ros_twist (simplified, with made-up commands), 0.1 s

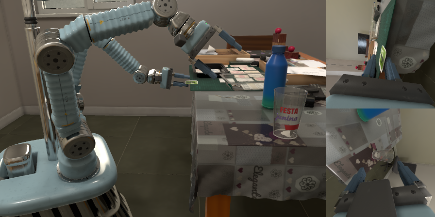R 482 -475 198, 65 -44 -62, 50 -37 79, 94. L 610 42 10, 89 -43 -14, -12 7 -99, 28. Camera 36 -1157 345, 33 88 -34, 93 -36 -2

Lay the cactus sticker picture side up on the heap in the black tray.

right_twist: {linear: {x: 0.000, y: 0.000, z: 0.000}, angular: {x: 0.00, y: 0.00, z: 0.00}}
right_gripper: {position: 0.094}
left_twist: {linear: {x: 0.000, y: 0.000, z: 0.000}, angular: {x: 0.00, y: 0.00, z: 0.00}}
left_gripper: {position: 0.000}
